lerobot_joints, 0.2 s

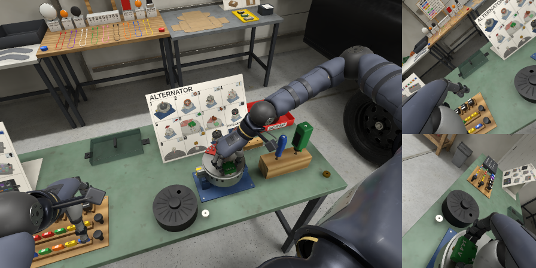R joints 84 37 -106 113 68 -39 14, 442 -18 161, 0 -1 -100, 35 94 -1, 35, tips 15 21 124, 23 71 125, 6 71 125, -10 43 56, -22 42 51. L joints 74 92 -67 116 91 -59 5, 460 400 322, 0 0 -100, -94 34 0, 96, tips 15 12 123, 24 -106 124, 6 -106 125, -10 -40 66, -22 -39 59. Torso joints 839. Base. Camera 101 313 804, 58 -39 -71, -59 -81 -4
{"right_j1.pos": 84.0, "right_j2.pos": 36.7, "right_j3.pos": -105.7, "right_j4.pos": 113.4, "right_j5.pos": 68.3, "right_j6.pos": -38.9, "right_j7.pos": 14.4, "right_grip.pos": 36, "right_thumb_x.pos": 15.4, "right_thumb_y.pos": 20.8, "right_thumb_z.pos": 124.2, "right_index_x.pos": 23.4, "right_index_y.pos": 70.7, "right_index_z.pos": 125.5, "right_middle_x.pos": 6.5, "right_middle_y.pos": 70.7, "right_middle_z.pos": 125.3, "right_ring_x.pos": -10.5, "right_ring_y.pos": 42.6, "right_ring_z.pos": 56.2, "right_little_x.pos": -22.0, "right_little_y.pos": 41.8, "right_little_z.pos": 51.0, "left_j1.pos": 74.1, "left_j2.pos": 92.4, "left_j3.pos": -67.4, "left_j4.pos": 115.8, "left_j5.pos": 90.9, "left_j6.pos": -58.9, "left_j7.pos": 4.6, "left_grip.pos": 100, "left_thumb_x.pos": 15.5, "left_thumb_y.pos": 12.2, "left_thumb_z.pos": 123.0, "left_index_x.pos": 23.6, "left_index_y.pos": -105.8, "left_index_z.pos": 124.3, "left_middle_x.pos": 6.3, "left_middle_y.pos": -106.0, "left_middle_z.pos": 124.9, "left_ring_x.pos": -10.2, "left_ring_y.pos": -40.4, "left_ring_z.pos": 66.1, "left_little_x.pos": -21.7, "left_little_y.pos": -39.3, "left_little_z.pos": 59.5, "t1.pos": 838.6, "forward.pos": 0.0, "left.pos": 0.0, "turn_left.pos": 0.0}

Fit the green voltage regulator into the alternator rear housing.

{"right_j1.pos": 84.0, "right_j2.pos": 36.9, "right_j3.pos": -105.7, "right_j4.pos": 113.6, "right_j5.pos": 68.2, "right_j6.pos": -38.9, "right_j7.pos": 14.5, "right_grip.pos": 37, "right_thumb_x.pos": 15.4, "right_thumb_y.pos": 18.8, "right_thumb_z.pos": 124.2, "right_index_x.pos": 23.4, "right_index_y.pos": 71.7, "right_index_z.pos": 125.5, "right_middle_x.pos": 6.5, "right_middle_y.pos": 71.7, "right_middle_z.pos": 125.3, "right_ring_x.pos": -10.7, "right_ring_y.pos": 42.8, "right_ring_z.pos": 56.0, "right_little_x.pos": -21.5, "right_little_y.pos": 41.8, "right_little_z.pos": 50.9, "left_j1.pos": 74.1, "left_j2.pos": 92.4, "left_j3.pos": -67.4, "left_j4.pos": 115.8, "left_j5.pos": 90.8, "left_j6.pos": -58.9, "left_j7.pos": 4.6, "left_grip.pos": 100, "left_thumb_x.pos": 15.7, "left_thumb_y.pos": 11.4, "left_thumb_z.pos": 123.4, "left_index_x.pos": 23.5, "left_index_y.pos": -105.6, "left_index_z.pos": 123.9, "left_middle_x.pos": 6.2, "left_middle_y.pos": -106.9, "left_middle_z.pos": 124.7, "left_ring_x.pos": -10.3, "left_ring_y.pos": -40.4, "left_ring_z.pos": 65.4, "left_little_x.pos": -21.2, "left_little_y.pos": -38.7, "left_little_z.pos": 58.6, "t1.pos": 838.6, "forward.pos": 0.1, "left.pos": 0.0, "turn_left.pos": 0.0}
